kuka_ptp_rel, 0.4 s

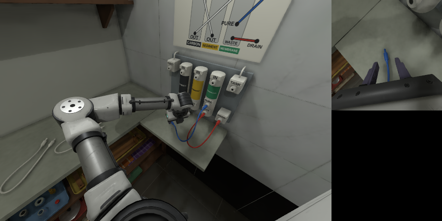R joints -28 103 94 120 -75 -80 -94, 692 -227 55, 42 -2 -91, -2 -100 1, 46. Torso joints 573. Base. Head -19 41. Camera 250 -27 553, 72 -24 -66, -32 -95 0

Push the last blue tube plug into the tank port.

PTP_REL {A1 -0.25, A2 -0.98, A3 0.84, A4 -0.38, A5 1.12, A6 0.76, A7 -0.03}
